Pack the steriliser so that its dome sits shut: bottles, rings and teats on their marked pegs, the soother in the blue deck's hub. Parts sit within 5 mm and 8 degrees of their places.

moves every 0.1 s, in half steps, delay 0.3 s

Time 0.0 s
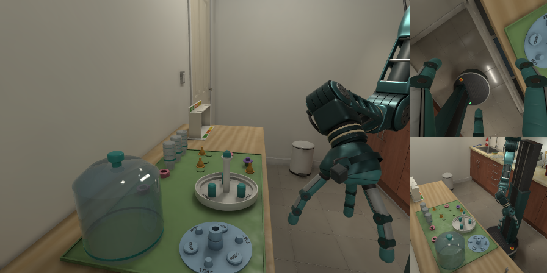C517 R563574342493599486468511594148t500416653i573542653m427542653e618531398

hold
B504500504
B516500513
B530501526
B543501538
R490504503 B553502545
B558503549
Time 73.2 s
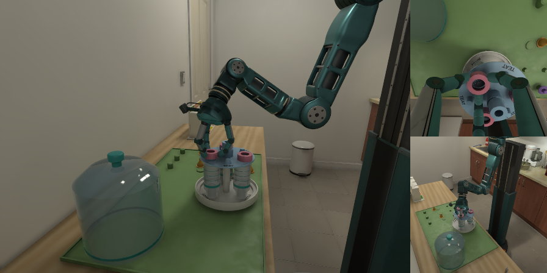C517 R504563413491600502566505575039t500472652i524514652m475514652e580536423

hold
Rt500504499i495497498m505497498
R500502500t500499500i499500500m501500500
Ri501500500m499500500
Rt500498500i501501500m499501500
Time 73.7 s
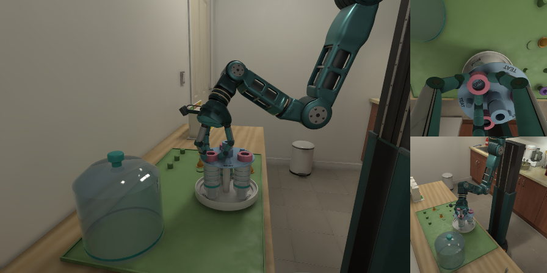C517 R504564413491600502566505575039t500472652i524514652m475514652e581536423

Rt500498500i502501500m498501500
Rt500498500i502501500m498501500
R500498500i502501500m498501500
R500482500t500498500i502501500m498501500
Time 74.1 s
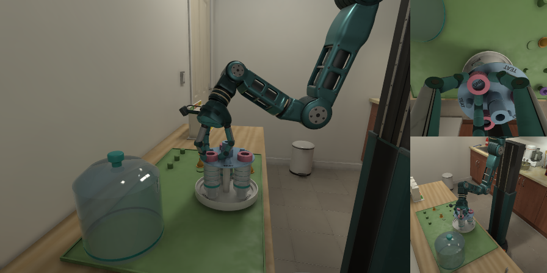C517 R504565413491600502566505575043t500470652i525515652m474515652e581536423

R500462502500500502500t500502500i498499500m502499500
R505440510499506512500t500505500i496498500m506496500
R510428523496512524500t500509500m508495500
R520440552496516528500t500504500i496498500m504498500
R529462580496520528500t500504500i496498500m504498500
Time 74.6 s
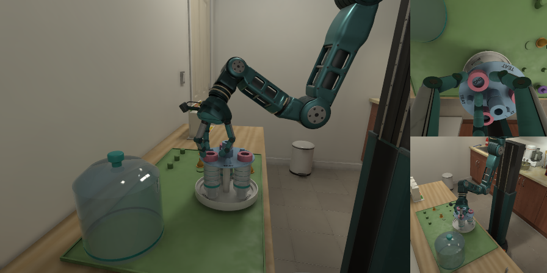C517 R504561413490599502566505575047t500468652i527516652m472516652e579535423

R532490594498524526500i496498500
R534512597500528524500t500502499i497499499m503498499
R542522595500530520500t500501500i499499500m501500500
R551524588499534516500t500502500i498499499m503499499
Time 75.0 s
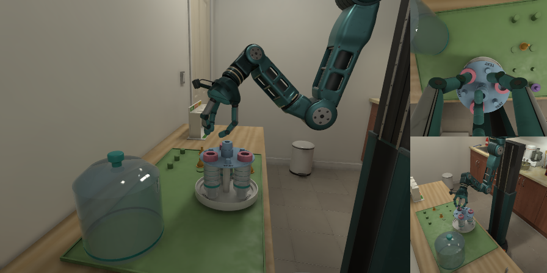C517 R507548423471596502572521566034t500475652i522513652m479512652e588537425

R561524577497536510500t500505499i494496498m506496498
R572526570497536506500t500500501i500500501m499500501
R581526561495534506500
R587530553491532507500
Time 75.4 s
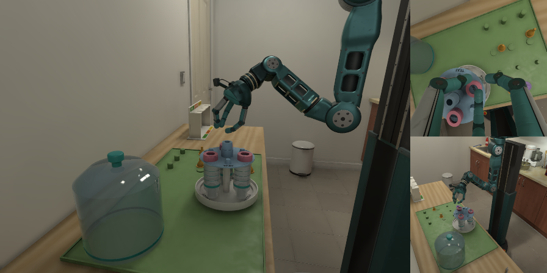C517 R516551444457590509581534548029t500477652i520512652m481511652e606539420

R584544545487528507500t500499500
R576562540483526509500
R559582531479522512500
R542592523479516514500
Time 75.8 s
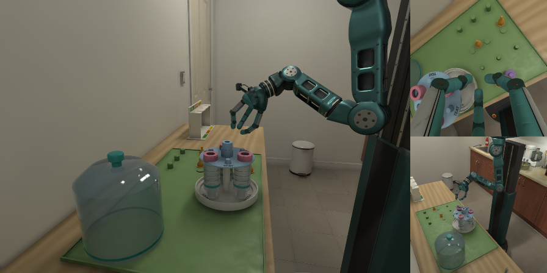C517 R534557458455588515588541525028t500478653i519511653m481511653e616536407

R525586516481512514500
R513572509483508511500
R506550503489504509500
R504528502494502504500
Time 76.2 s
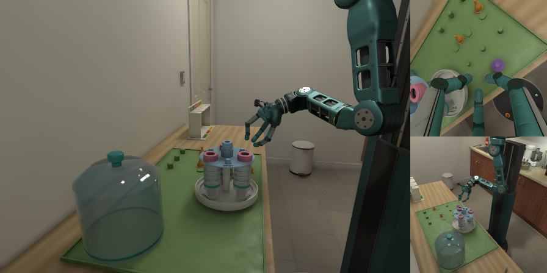C517 R548576465447585508585553502029t500477652i520511653m480511653e609535397

R502512500
hold
hold
hold
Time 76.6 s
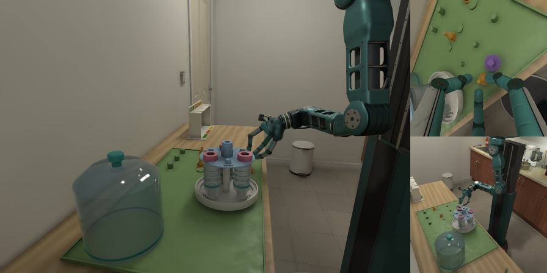C517 R549585466442582504582558495029t500477652i520511653m480511653e607535398

hold
R485510489500500498500
R470520480500500494500t500503500i497498500m503498500
R472528480500500494500t500505500i495497500m505497500
R483532487500502496500t500505500
